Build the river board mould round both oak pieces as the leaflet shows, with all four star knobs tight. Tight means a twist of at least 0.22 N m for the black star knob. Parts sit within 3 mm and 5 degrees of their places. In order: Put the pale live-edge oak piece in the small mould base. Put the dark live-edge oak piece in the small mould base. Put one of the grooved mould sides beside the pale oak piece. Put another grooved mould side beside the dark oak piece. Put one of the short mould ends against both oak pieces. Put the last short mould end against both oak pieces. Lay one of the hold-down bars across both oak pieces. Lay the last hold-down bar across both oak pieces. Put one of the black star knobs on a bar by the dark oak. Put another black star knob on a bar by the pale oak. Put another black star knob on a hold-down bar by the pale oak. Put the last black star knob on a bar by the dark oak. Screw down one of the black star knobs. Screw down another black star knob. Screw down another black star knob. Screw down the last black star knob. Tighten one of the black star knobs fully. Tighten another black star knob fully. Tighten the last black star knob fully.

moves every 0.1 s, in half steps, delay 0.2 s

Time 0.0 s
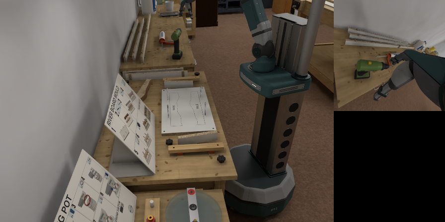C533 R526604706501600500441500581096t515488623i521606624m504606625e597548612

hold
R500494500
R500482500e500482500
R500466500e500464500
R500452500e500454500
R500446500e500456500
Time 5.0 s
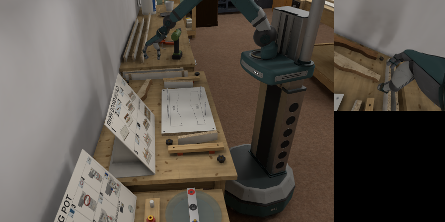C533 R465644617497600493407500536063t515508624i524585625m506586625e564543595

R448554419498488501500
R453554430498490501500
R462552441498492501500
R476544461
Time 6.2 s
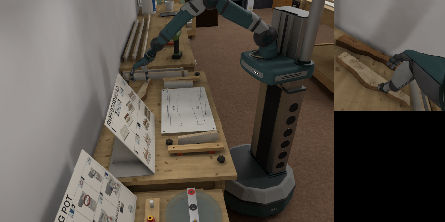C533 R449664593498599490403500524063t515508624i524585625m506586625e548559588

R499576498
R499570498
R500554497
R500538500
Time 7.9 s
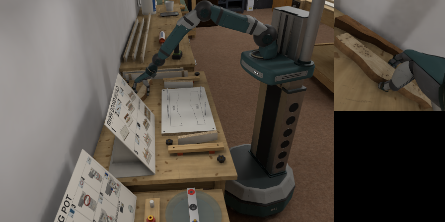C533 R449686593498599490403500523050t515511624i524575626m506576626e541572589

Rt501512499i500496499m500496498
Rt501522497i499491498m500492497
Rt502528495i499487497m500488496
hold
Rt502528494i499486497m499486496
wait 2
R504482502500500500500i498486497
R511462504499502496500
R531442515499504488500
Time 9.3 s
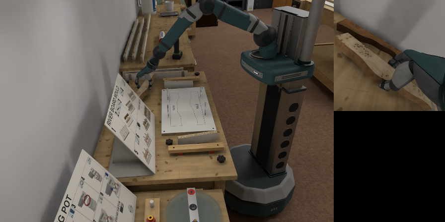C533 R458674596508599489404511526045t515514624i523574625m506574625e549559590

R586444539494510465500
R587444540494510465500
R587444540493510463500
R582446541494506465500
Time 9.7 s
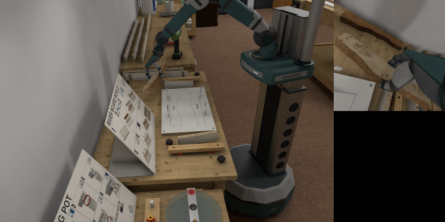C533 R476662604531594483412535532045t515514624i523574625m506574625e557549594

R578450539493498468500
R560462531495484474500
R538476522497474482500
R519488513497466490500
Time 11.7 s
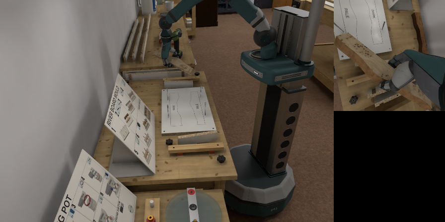C533 R500649619545580540440560447045t515514624i523574625m506574625e564543596

R505498504500468500500
R505498504500476500500
R502498503500484500500
R501498502
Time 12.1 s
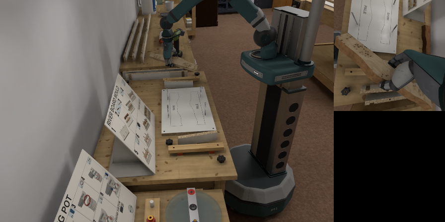C533 R501649621533580550456560434045t515514624i523574625m506574625e565542596

R500498500500498500500
hold
hold
R501500502500494500500
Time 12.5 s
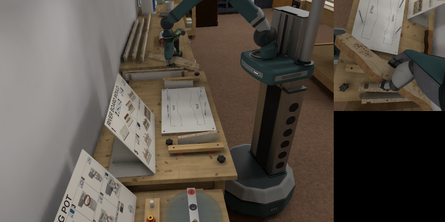C533 R501649621531580552459560431045t515514624i523574625m506574625e565542596

R504500502500484500500
R505498504500476500500
R505496504500470500500
R506498505500466500500
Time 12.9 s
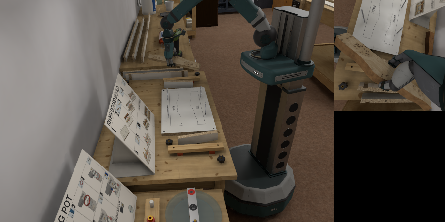C533 R501649622528580553463560429045t515514624i523574625m506574625e566541596

R508500507500464500500
R508498507500462500500
R508498507500462500500
R506498508500464500500
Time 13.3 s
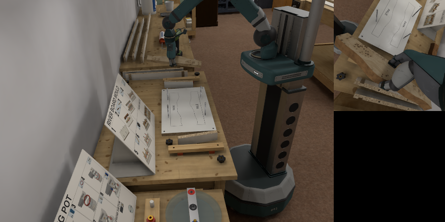C533 R502649623512580559484560422045t515514624i523574625m506574625e568540596

R506498508500464500500
R506498508499462498500
R508498507499462498500
R509498508500464500500
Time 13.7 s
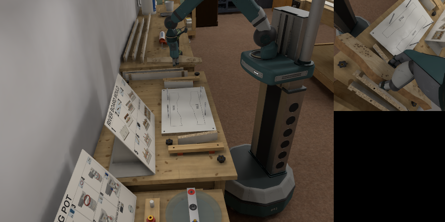C533 R503649625495580560506560420045t515514624i523574625m506574625e569538596

R507498510500464500500
R507498510500464500500
R506500508500464500500
R506500508500464500500
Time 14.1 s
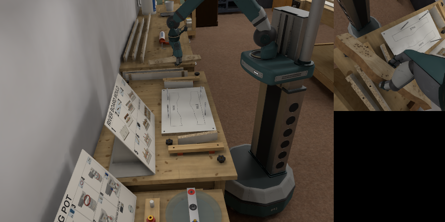C533 R504649627479580556528560425045t515514624i523574625m506574625e571537596

R507498510500464500500
R507496512500462500500
R508498511500462500500
R510498510499464498500
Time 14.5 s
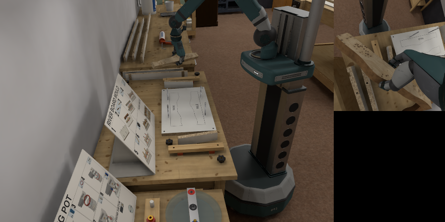C533 R504649629465580549547560435045t515514624i523574625m506574625e573536597

R514498509499466496500t501527494
R530500507496470491500
R548502504493476483500
R567504500488488477500
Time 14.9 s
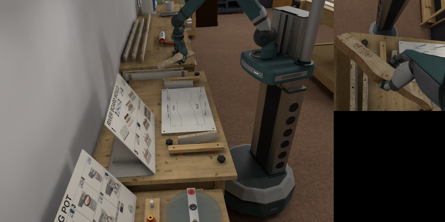C533 R507649631455581537564558450045t515514624i523574625m506574625e575535598

R582504497486498471500
R587506493485504466500
R587506493484508465500
R586508492484510465500
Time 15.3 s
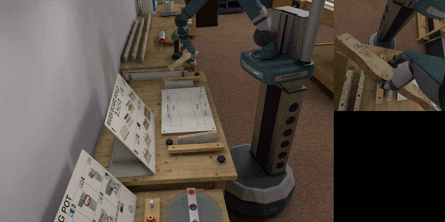C533 R522650630468591526577541451045t514514624i523574625m506574625e577534600

R586508492485512466500
R578506492486512471500
R570506493485510473500
R551506495489508478500
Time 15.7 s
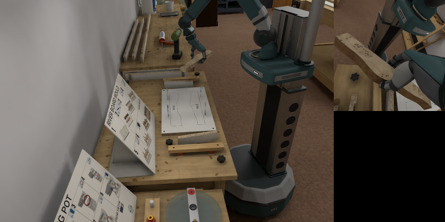C533 R541652628492598516580516442045t515514624i523574625m506574625e577536604

R535504497492506486500
R518500497497504492500
hold
hold
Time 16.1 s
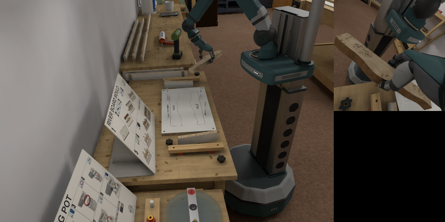C533 R552654627506599508578501437045t514514624i523574625m506574625e577537607

hold
B500500501
B500500508
B500500523
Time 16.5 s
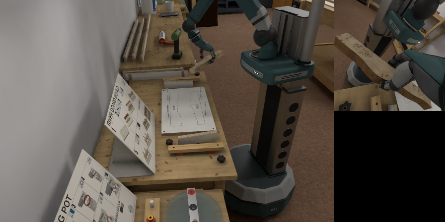C533 R552654627506599509577500437045t514514624i523574625m506574625e576537607

B500500539
R500498497 B500500553
R500498497500498500500 B500500563
B500500570
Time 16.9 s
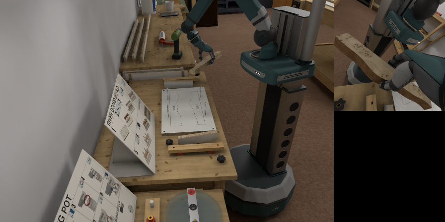C533 R549654621506599509582500443045t514514624i523574625m506574625e574537601

B500500571
B500500569
B500500563
B500500552
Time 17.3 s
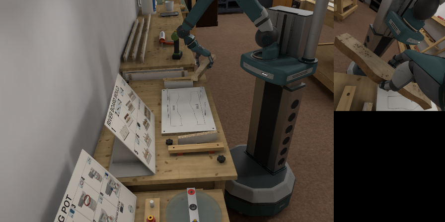C533 R543654602504599510592500462045t514514624i523574625m506574625e572537588

R500498500500500500500 B500500538
B500500523
R500498503 B502500512
B510500515
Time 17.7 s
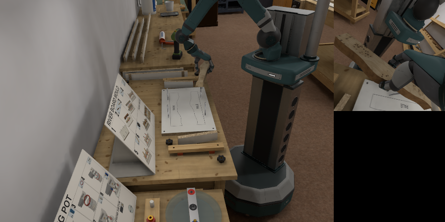C533 R542654589502599510597500475045t514514624i523574625m506574625e572537580

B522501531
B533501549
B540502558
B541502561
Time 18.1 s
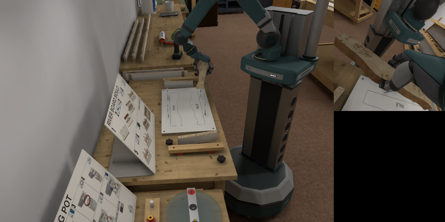C533 R537654579501599510598500482045t514514624i523574625m506574625e567537570

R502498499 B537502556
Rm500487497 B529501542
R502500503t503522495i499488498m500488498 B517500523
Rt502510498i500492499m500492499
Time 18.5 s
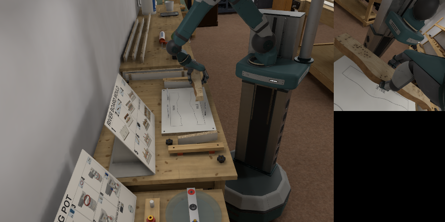C533 R528653551500599511600500499017t515532621i522564623m506564622e559537548

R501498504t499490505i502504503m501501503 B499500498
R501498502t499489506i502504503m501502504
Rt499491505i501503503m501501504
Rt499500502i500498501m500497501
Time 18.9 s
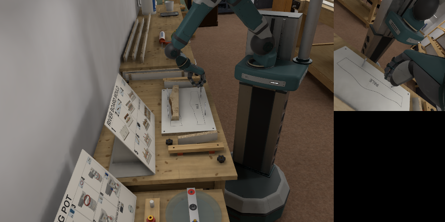C533 R527653547499599510600500501005t516539621i523559624m506558623e559537547

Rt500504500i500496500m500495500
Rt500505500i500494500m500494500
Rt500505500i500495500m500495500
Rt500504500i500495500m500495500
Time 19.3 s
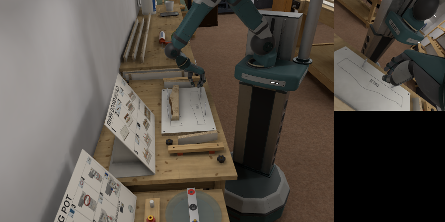C533 R527653547499599510600500501007t515536624i524559625m507556625e559537547

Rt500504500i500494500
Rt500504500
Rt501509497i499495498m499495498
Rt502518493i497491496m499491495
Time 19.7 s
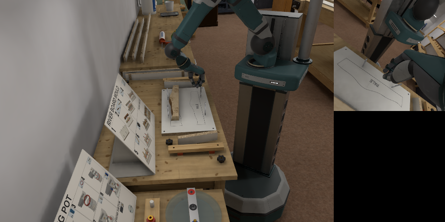C533 R527653547499599510600500501000t515540624i524553626m507551626e559537547

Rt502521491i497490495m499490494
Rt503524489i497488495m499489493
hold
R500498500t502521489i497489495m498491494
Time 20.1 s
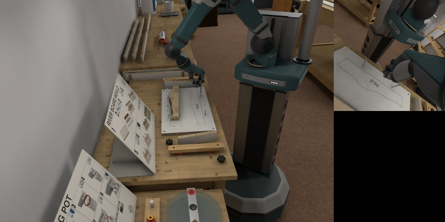C533 R527653547499599510600500501000t516544623i524550625m507549625e559537547

R500490500t501504497i499499499m501503500
R500480500t500474504i501520502m501523505
R500476500t499457506i502533503m500540506
R500478500t499457506i502531502m501535505
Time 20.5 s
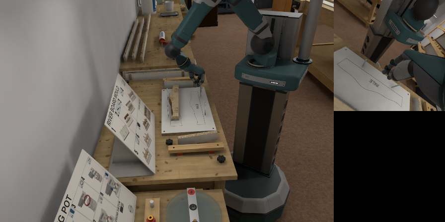C533 R527652547500599510600500501000t515554619i525549625m504544620e560536547

R500488500t499469501i500519500m502524501
Ri498511498m502511499
Ri498506499
hold
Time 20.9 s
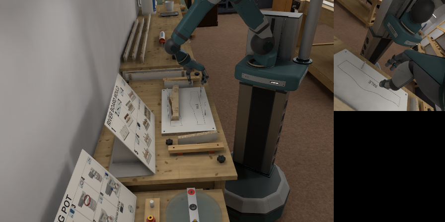C533 R527648547499599510600500501055t515511624i526582627m505582626e562535547

Rt501500501i499501500
B500500496
B500500490
B500500482
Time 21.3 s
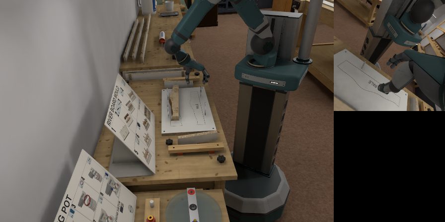C533 R527648547499599510600500501064t515507624i525586626m506586625e562535547

B500500475
B500500467
B500500461
B500500454
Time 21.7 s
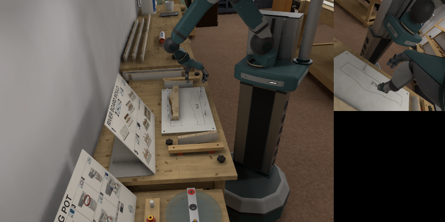C533 R526648552500599510600500495063t515508625i524586626m506586625e560535551

B500500448
R501500502 B500500442
B500500437
B500500432
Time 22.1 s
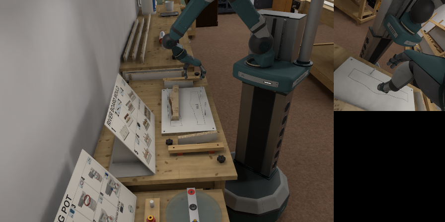C533 R525648565502599510598500481063t515508625i524586626m506586625e559535560

B500500428
B500500424
B500500421
B500500419
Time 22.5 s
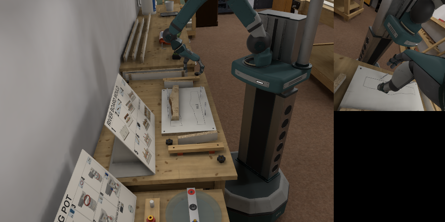C533 R527648585504599510592500461063t515508625i524586626m506586625e559535572

B500500417
B500500415
B500500414
R501500502 B500500414
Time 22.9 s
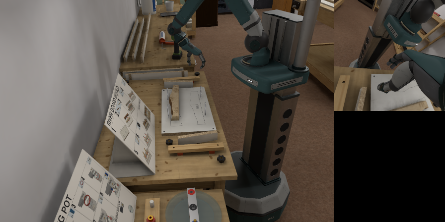C533 R534649606506599508580500440063t515508625i524586626m506586625e562535586

B500500415
B500500417
B500500418
B500500421
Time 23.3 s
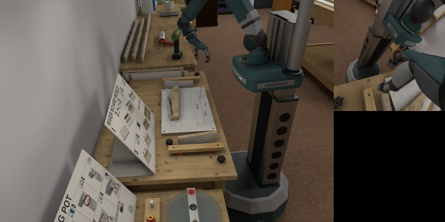C533 R547649626508599507562500422063t515508625i524586626m506586625e569535600

B500500423
B500500428
B500500432
B500500437
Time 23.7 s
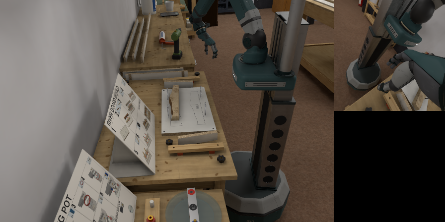C533 R562649640509599505542500409063t515508625i524586626m506586625e578535610

R497498500 B500500442
B500500448
B500500454
B500500461
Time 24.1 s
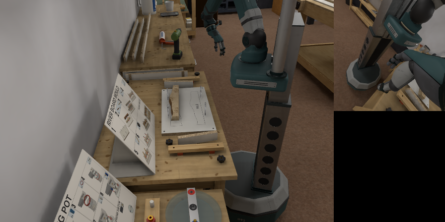C533 R576648649510599503525500403063t515508625i524586626m506586625e586535616

B500500467
B500500475
B500500482
R499500498 B500500489
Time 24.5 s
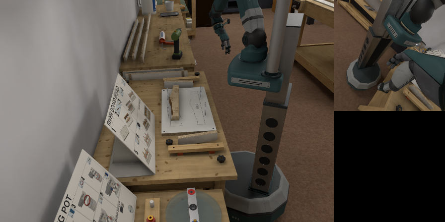C533 R586648653510599502514500401063t515508625i524586626m506586625e591535618

B498500496
B491500500
B478500501
B465500501
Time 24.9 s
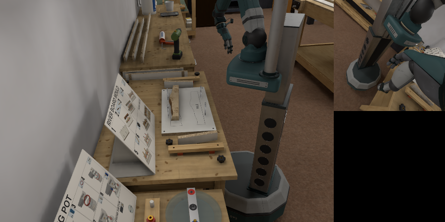C533 R588648653510599502512500401063t515508625i524586626m506586625e593535618

B453500500
B445500500
B439500500
B438500500
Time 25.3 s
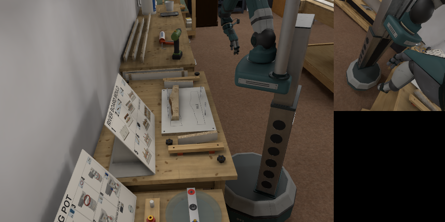C533 R602648645510599502512500401063t515508625i524586626m506586625e609535609

R500500500 B439500500
B444500500
B452500501
B462500500
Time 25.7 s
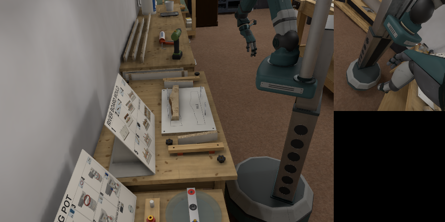C533 R625648632510599502512500401063t515508625i524586626m506586625e631535596

B475500500
B489500500
B498500505
B501500514
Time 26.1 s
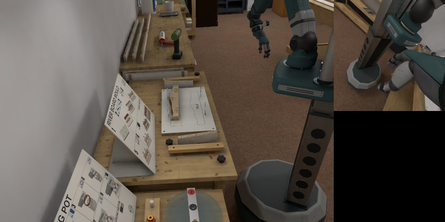C533 R638648625510599502512501401063t515508625i524586626m506586625e642535591

B500500525
B500500536
R499500498 B500500545
B500500554
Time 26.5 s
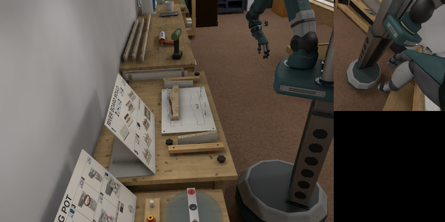C533 R633648624510599502517500401063t515508625i524586626m506586625e638535589

B500500562
B500500569
B500500573
B500500577
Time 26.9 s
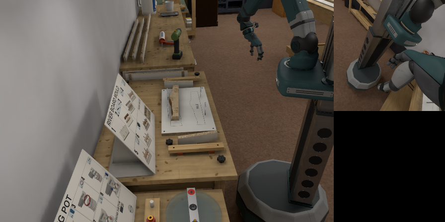C533 R621648618510599504531500405063t515508625i524586626m506586625e632535585

R499500498 B500500580
B500500582
B500500581
B500500579
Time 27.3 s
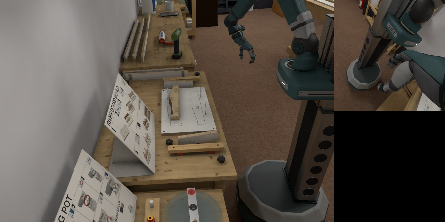C533 R602648604509599506554500416063t515508625i524586626m506586625e620535573

B500500576
B500500570
B500500564
B500500558
